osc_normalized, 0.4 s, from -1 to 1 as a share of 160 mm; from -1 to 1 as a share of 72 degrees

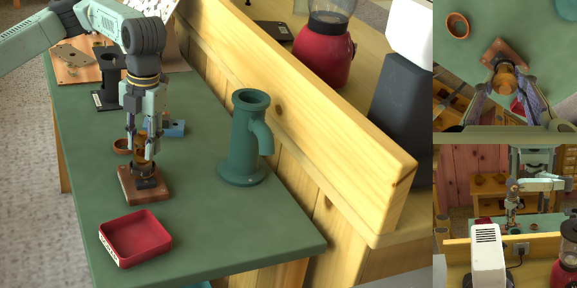R 639 -179 111, -1 0 -100, 73 -68 0, 38. Camera 495 -1085 718, 27 79 -54, 96 -27 8

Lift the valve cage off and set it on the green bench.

[-0.002, -0.003, 0.034, 0.000, 0.000, 0.000, 0.53]
